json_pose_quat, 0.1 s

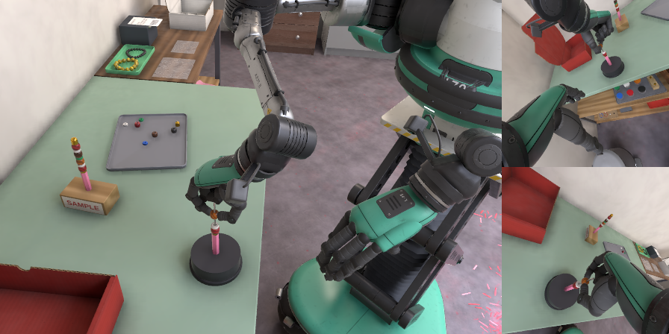R 541 -165 125, 0 1 -100, 32 -95 -1, 3, tips 17 33 106, 19 59 108, 7 45 65, -10 42 58, -22 42 52. L 437 52 147, 1 -1 -100, -86 51 -1, 96, tips 15 12 123, 21 -106 124, 4 -106 125, -13 -107 122, -28 -104 102. Camera 829 191 617, -55 -54 -64, -72 69 5
{"right": {"position": [0.541, -0.165, 0.125], "rotation": [0.003, -0.986, -0.164, 0.000], "gripper": 0.003, "thumb": [0.017, 0.033, 0.106], "index": [0.019, 0.059, 0.108], "middle": [0.007, 0.045, 0.065], "ring": [-0.010, 0.042, 0.058], "little": [-0.022, 0.042, 0.052]}, "left": {"position": [0.437, 0.052, 0.147], "rotation": [0.001, -0.497, 0.868, -0.005], "gripper": 0.096, "thumb": [0.015, 0.012, 0.123], "index": [0.021, -0.106, 0.124], "middle": [0.004, -0.106, 0.125], "ring": [-0.013, -0.107, 0.122], "little": [-0.028, -0.104, 0.102]}}

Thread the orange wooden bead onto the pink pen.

{"right": {"position": [0.541, -0.164, 0.106], "gripper": 0.000, "thumb": [0.018, 0.037, 0.105], "index": [0.019, 0.055, 0.106], "ring": [-0.010, 0.042, 0.057]}}
